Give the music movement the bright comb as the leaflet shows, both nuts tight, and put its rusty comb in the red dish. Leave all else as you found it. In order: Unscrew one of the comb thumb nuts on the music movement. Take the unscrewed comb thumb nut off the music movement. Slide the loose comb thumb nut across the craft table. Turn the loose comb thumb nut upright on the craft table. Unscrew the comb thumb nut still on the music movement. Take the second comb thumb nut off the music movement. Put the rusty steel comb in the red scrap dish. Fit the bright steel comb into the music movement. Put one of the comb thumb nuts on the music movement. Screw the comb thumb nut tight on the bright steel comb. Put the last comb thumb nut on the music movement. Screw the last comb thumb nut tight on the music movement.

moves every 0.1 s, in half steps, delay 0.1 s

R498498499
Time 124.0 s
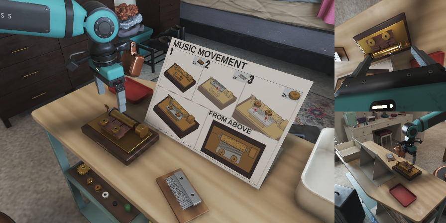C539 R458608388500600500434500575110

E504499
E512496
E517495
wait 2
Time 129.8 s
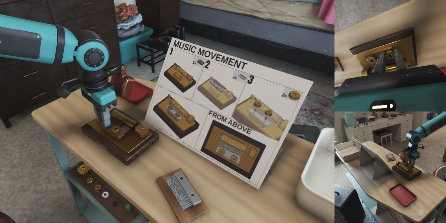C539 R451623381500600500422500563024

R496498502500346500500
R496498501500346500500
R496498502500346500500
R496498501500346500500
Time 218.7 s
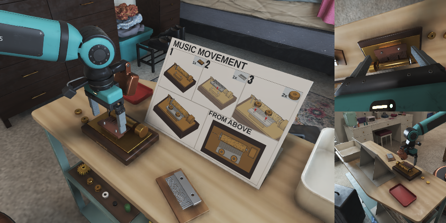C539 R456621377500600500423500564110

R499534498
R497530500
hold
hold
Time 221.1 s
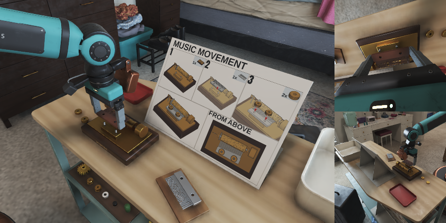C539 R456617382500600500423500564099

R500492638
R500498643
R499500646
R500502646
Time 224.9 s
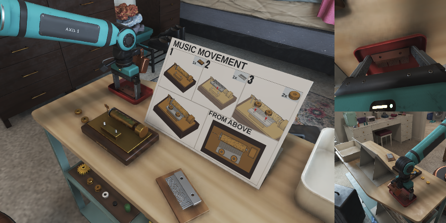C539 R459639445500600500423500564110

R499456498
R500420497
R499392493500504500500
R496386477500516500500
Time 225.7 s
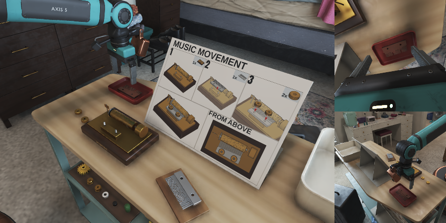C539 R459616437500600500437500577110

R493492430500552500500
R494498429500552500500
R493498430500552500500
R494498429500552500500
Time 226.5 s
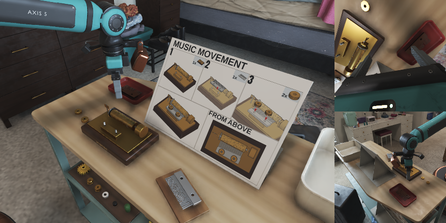C539 R457616417500600500485500599110

R492498429500552500500
R495498432500552500500
R496498430500554500500
R501498434500552500500
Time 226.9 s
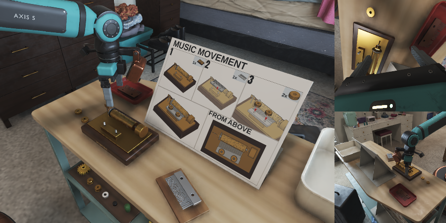C539 R456616406500600501513499599110

R505496434500552500500
R511498435500552500500
R517498437498552501500
R523498439498552501500
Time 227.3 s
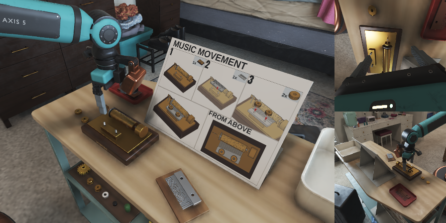C539 R457616396500600501541499591110

R529498441498552501500
R534496443500552500500
R539496447500552500500
R542498446499552498500
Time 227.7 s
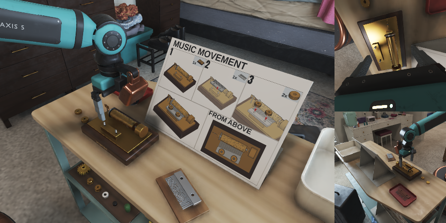C539 R463616386500600501568500573110

R545498448499552499500
R545498446499554499500
R544498448500554500500
R544498448500552500500
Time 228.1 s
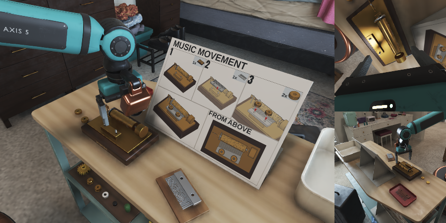C539 R469616379500600500584500554110

R544498449500552500500
R546498447500552500500
R546498447500552500500
R545498447498552499500
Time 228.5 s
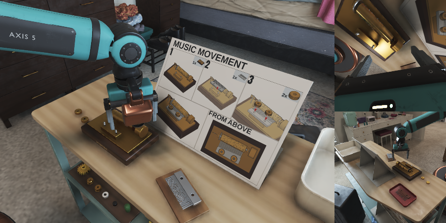C539 R478616370500600501597500524110

R544496449498552500500
R544496449498552500500
R546498448500552500500
R546498447500552500500
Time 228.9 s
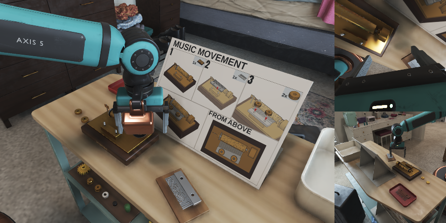C539 R484616363500600500600500500110

R544496448500552500500
R545496449500552500500
R544498449500552500500
R544498447500552500500
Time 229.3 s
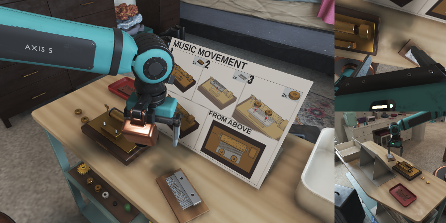C539 R491616355500600501596501472110

R544496447499554498500
R543496447497554499500
R545498448497552499500
R544498450500552500500
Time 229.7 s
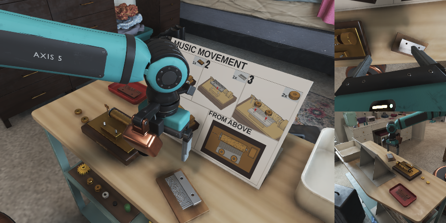C539 R499616346500600500584500445110

R545498449500552500500
R544496449500552500500
R544502450500552500500
R542524451500548500500
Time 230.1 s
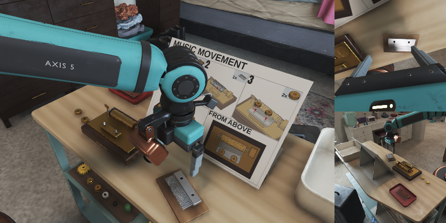C539 R506616338500600500565500424110

R536546457500542500500
R524562468498530499500
R513562482498518499500
R504542493
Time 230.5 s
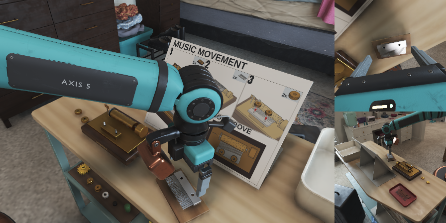C539 R512623332500600500547500412110

hold
hold
hold
hold
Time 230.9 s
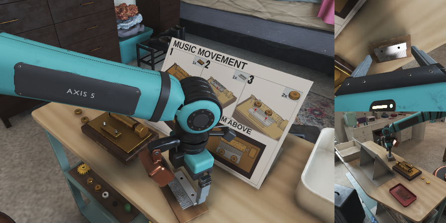C539 R512627331500600500545500411110

hold
hold
R496496503
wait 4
R500506500
R502516501500498500500
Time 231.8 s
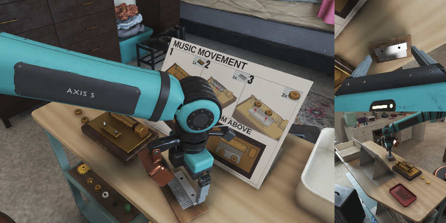C539 R512627332500600500545500411110

R503530499
R502536501
R500534500
R497528501
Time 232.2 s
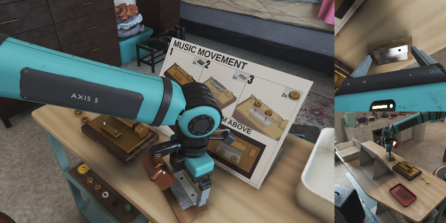C539 R513631332500600500546500411110

R497516501
hold
hold
hold
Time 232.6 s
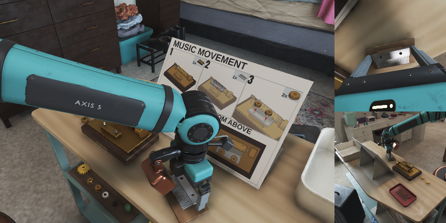C539 R513635332500600500546500411110

R498498499500500500460
R498498499500500500460
R498498499500500500460
R498498499500500500490
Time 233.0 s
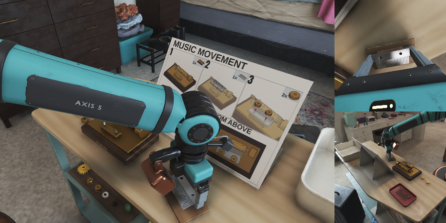C539 R513635332500600500546500411099

R497498501500500500490
R497498501500500500490
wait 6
R498480499
R497458501
R496422500501496498500
R492396503501492498500
R485394508501480498500
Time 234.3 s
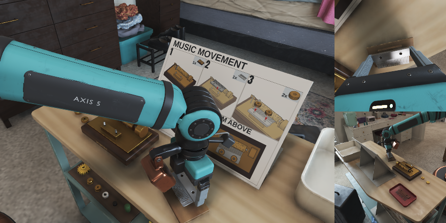C539 R513629332500600500546500411099

R477412513500466500500
R472444517500456500500
R468470518500452500500
R467486518500450500500
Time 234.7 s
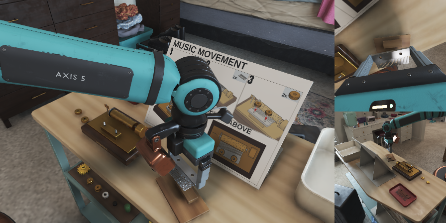C539 R510616334500600500561500421099

R466494519500450500500
R467494521500450500500
R467496520500450500500
R467496519500450500500
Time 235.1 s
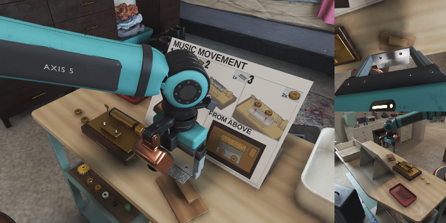C539 R505616336500600500578500438099

R466498518500448500500
R467496519500448500500
R465496520500450500500
R467496520500450500500
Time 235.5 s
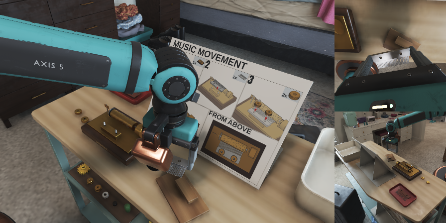C539 R501616339500600500592500462099

R467496520500450500500
R468496519500450500500
R465496519500450500500
R466496520500450500500
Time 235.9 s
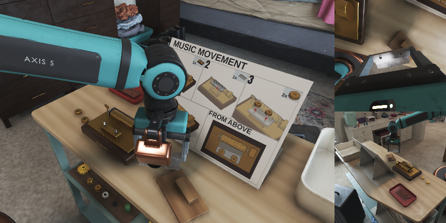C539 R496616342500600500599500488099

R467496520500450498500
R468496519500448498500
R466496519500448500500
R467496519500450500500
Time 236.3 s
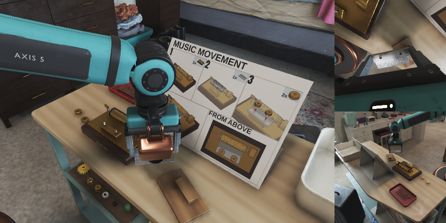C539 R491616345500600500599500516099

R466496521500450500500
R467498519500450500500
R467496519500450500500
R466496520500450500500
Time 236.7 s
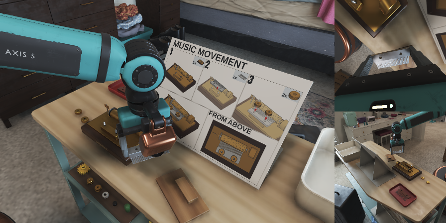C539 R485616349500600500589500546099

R466496520500450500500
R465496520501448498500
R466496519501448498500
R466496518501450498500
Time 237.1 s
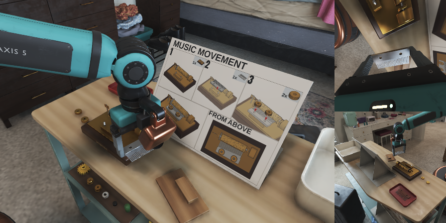C539 R481616352500600500575500566099

R467496518500450500500
R466496519500450500500
R467496520500450500500
R467496519500450500500
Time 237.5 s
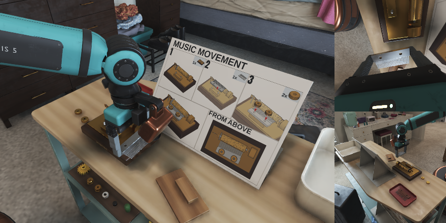C539 R476616354500600500554500584099

R467496518500450500500
R467498520500450500500
R467498519500450500500
R467496521500450500500
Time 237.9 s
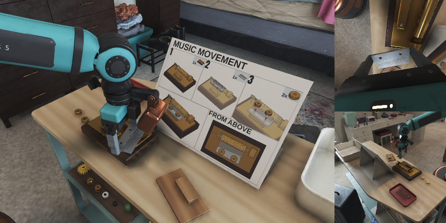C539 R471616358500600500526500597099

R468496520500448500500
R467496520502448500500
R466498519502450500500
R466496519500450500500
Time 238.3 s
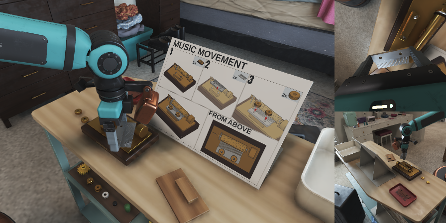C539 R467616361500600500502500600099

R467496518500450500500
R468496518500450500500
R468496520500450500500
R466498520500450500500
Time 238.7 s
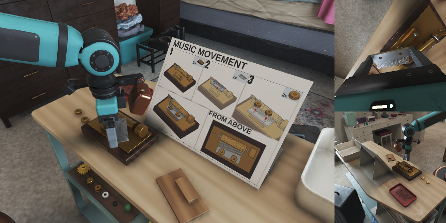C539 R461616364500600500471500596099

R466498520500448500500
R466496518500448500500
R469496518501450498500
R468496518501452498500
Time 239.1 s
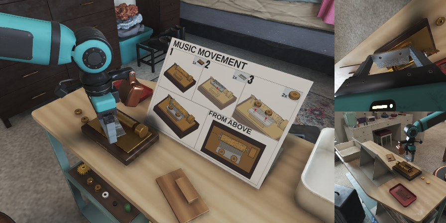C539 R457616367500600500449500586099

R469498517502454501500
R473498514502462501500
R481496512501470501500
R487496507500482500500
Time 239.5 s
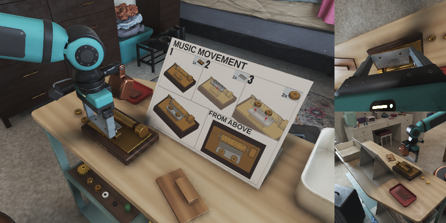C539 R452616369500600500429500570099

hold
hold
hold
hold
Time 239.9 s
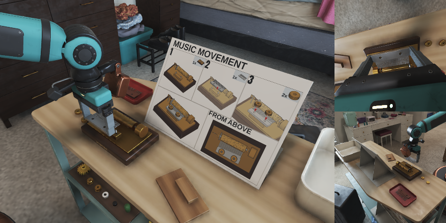C539 R451616370500600500423500564099

R506500508
R515504518
R526514531
R531522537
R524528532
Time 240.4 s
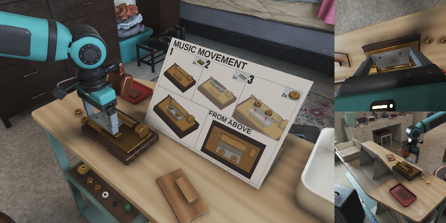C539 R453618373500600500423500564099

R514530520
R505528509
R500522503
R498514501
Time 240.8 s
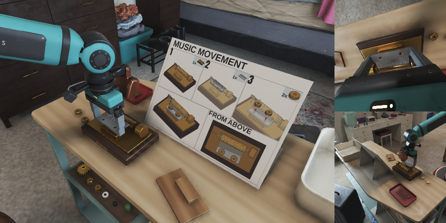C539 R456623377500600500423500564099

hold
hold
R499498498
hold
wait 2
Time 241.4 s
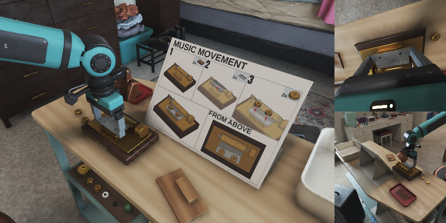C539 R456625376500600500423500564099

R497502500
R497506500
R497512500
R498512501
hold
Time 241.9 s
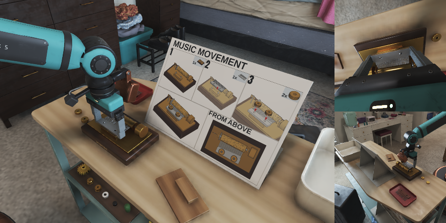C539 R456626377500600500423500564099

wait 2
R498504501
R497500503
R497500500
R498500494
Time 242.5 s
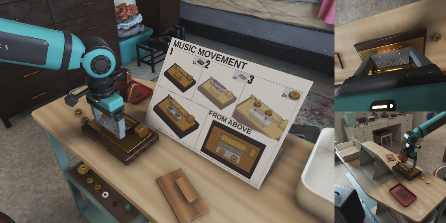C539 R456626377500600500423500564099

hold
hold
R500494497
R502494499
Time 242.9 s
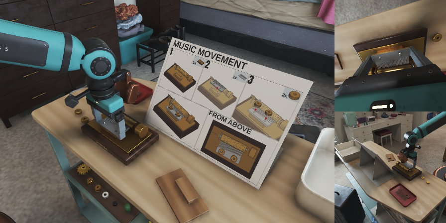C539 R456626377500600501423500564099

R501494502
hold
R497496500
R492496499
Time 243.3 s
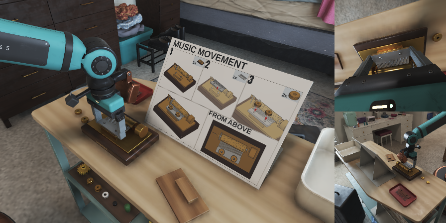C539 R456626377500600500423500564099

hold
hold
R496496501
R498496501
R498498501
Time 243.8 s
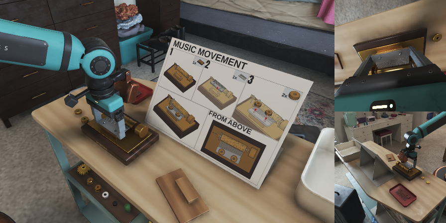C539 R456626377500600500423500564099

R499500498
R499504498
R499506498
R499504498
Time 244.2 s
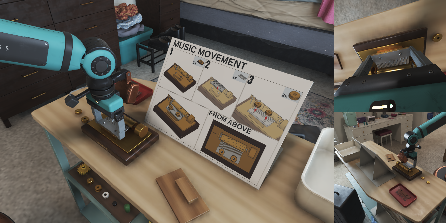C539 R456626377500600500423500564099

hold
hold
R499502498500500500511
hold
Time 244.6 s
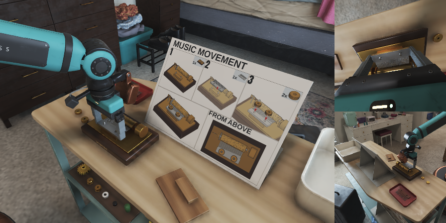C539 R456627377500600500423500564110

hold
R497498500
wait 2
R497480500
R497462500500498500500
